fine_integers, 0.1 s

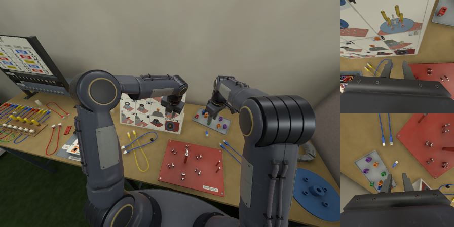R 539 -104 167, 2 -1 -100, -76 65 -2, 28. L 522 128 166, 13 18 -97, -20 -96 -20, 29. Base. Camera 51 18 691, 66 15 -73, 22 -97 0
53879,-10387,16731,-13055,28427,-280,2819,52187,12806,16615,-29250,3098,-1659,2919,0,0,0

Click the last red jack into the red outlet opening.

55079,-15572,16756,-8715,30065,-171,2819,52110,7058,15252,-29618,3274,-1309,2919,-13,1,-5
